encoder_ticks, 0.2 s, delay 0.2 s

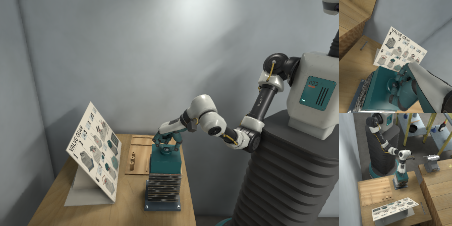R joints 27 -5 100 -36 -98 41, 509 -293 229, 3 -4 -100, 59 -81 4, 9, tips 17 30 107, 18 64 108, 6 43 74, -10 41 66, -21 39 59. Torso joints 401. Base. Camera 942 199 698, -60 -68 -43, -77 63 8
2352,1995,3183,1638,935,2511,9,17,30,107,18,64,108,6,43,74,-10,41,66,-21,39,59,401,0,0,2048

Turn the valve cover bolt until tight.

2324,2039,3253,1775,958,2368,10,17,29,107,18,65,108,6,44,74,-10,41,66,-21,40,59,401,0,0,2048
